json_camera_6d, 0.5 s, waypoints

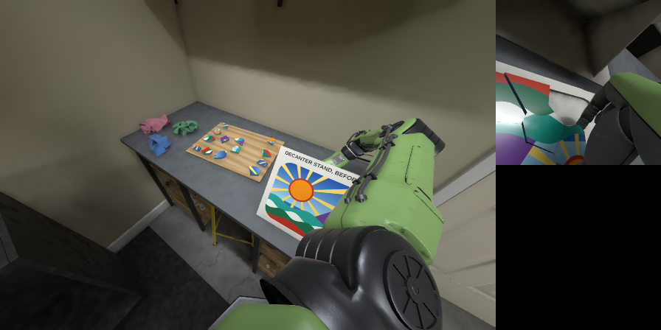R 345 52 760, -10 50 86, -90 32 -29, 32, tips 14 14 124, 15 76 125, 7 45 63, -11 43 56. Base. Head -40 45. Camera 616, 0 -70 -72
{"arm": {"position": [0.345, 0.052, 0.760], "rotation": [0.421, 0.804, -0.420, -0.902, 0.321, -0.289], "gripper": 0.032, "thumb": [0.014, 0.014, 0.124], "index": [0.015, 0.076, 0.125], "middle": [0.007, 0.045, 0.063], "ring": [-0.011, 0.043, 0.056]}, "base": [0.000, 0.000, 0.000], "head": [-0.698, 0.786]}

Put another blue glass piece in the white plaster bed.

{"arm": {"position": [0.345, 0.052, 0.760], "rotation": [0.421, 0.804, -0.420, -0.902, 0.321, -0.290], "gripper": 0.037, "thumb": [0.015, 0.011, 0.124], "index": [0.015, 0.081, 0.125], "middle": [0.007, 0.044, 0.068], "ring": [-0.010, 0.041, 0.060]}, "base": [0.000, 0.000, 0.000], "head": [-0.695, 0.786]}
